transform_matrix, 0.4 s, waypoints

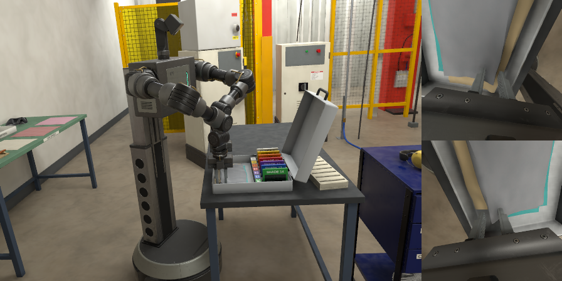R 456 -222 33, 0 0 -100, 91 42 1, 28. L 371 -37 33, 0 0 -100, -91 -42 0, 28. Base. Camera 1057 -1415 662, -45 84 -31, 89 46 -6
right matrix: -0.421 0.907 0.004 0.456 0.907 0.421 0.003 -0.222 0.001 0.005 -1.000 0.033; gripper: 0.028
left matrix: 0.419 -0.908 -0.004 0.371 -0.908 -0.419 0.002 -0.037 -0.003 0.002 -1.000 0.033; gripper: 0.028
base: 0.000 0.000 0.000

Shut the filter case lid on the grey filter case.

right matrix: -0.405 0.914 0.015 0.460 0.914 0.405 0.010 -0.222 0.003 0.018 -1.000 0.151
left matrix: 0.412 -0.911 0.005 0.374 -0.911 -0.412 0.000 -0.029 0.002 -0.005 -1.000 0.145
